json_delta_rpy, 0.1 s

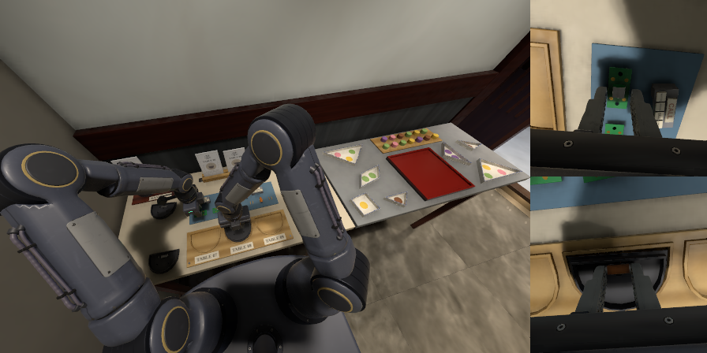R 338 18 27, 0 0 -100, -1 -100 0, 27. L 445 167 36, 1 0 -100, 100 0 1, 26. Base. Camera 45 -18 727, 58 -16 -80, -26 -97 0

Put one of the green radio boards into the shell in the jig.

{"right": {"grip": 0.00}, "left": {"position": {"x": 0.2, "y": -0.1, "z": -4.7}}}
